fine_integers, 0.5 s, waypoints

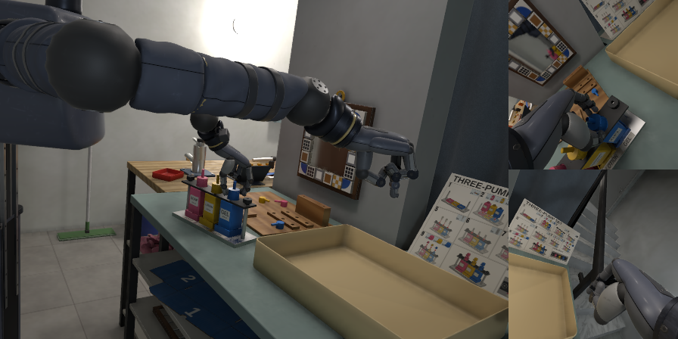R 689 -332 297, 43 1 -90, 90 -1 43, 0, tips 21 44 80, 18 47 124, 6 44 75, -10 40 66, -22 39 60. L 469 144 136, 0 -1 -100, -94 -34 0, 37, tips 16 -21 124, 24 -73 125, 6 -73 124, -10 -40 59, -22 -40 53. Base. Camera 357 -963 456, 14 97 -22, 99 -11 12
68863,-33174,29661,19834,19754,4555,0,2105,4374,8033,1768,4697,12429,581,4366,7463,-1030,4024,6581,-2212,3896,5975,46929,14380,13623,25624,-18044,88,3706,1598,-2086,12409,2372,-7323,12522,637,-7260,12447,-972,-4042,5932,-2161,-4013,5298,0,0,0

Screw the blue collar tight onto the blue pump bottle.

68839,-33157,29667,19828,19757,4561,0,2106,4385,8003,1754,4775,12480,579,4365,7455,-1033,4025,6573,-2252,3834,5999,46795,14373,13633,31091,-4154,18,3892,1513,-1968,12409,2353,-7388,12520,637,-7360,12547,-970,-3994,6381,-2143,-3964,5705,-5,0,-5
